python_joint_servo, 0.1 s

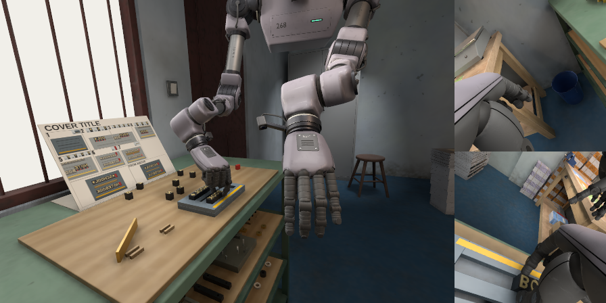R joints 3 9 84 44 -72 -69, 429 -240 49, 0 0 -100, 47 88 0, 10, tips 15 29 124, 22 63 126, 5 45 62, -12 43 56, -28 40 51. L joints 35 -18 41 152 42 -159, 622 -38 105, 0 0 -100, -100 0 0, 96, tips 15 12 123, 26 -105 124, 5 -106 125, -16 -106 122, -40 -102 103. Torso joints 678. Base. Camera 990 -59 292, -95 -25 -21, -24 97 -5
right.servo_j([0.053, 0.162, 1.473, 0.762, -1.256, -1.212])
right.gripper.move(0.010)
right.move_thumb(0.015, 0.029, 0.124)
right.move_index(0.022, 0.063, 0.126)
right.move_middle(0.005, 0.045, 0.062)
right.move_ring(-0.012, 0.043, 0.056)
right.move_little(-0.028, 0.040, 0.051)
left.servo_j([0.605, -0.320, 0.713, 2.653, 0.731, -2.778])
left.gripper.move(0.096)
left.move_thumb(0.015, 0.012, 0.123)
left.move_index(0.026, -0.105, 0.124)
left.move_middle(0.005, -0.106, 0.125)
left.move_ring(-0.016, -0.106, 0.122)
left.move_little(-0.040, -0.102, 0.103)
torso.move(0.678)
base.move(0.000, 0.000, 0.000)

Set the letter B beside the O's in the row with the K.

right.servo_j([0.044, 0.168, 1.513, 0.760, -1.279, -1.189])
right.gripper.move(0.018)
right.move_thumb(0.015, 0.023, 0.124)
right.move_index(0.023, 0.069, 0.126)
right.move_middle(0.005, 0.044, 0.067)
right.move_ring(-0.012, 0.041, 0.060)
right.move_little(-0.028, 0.039, 0.054)
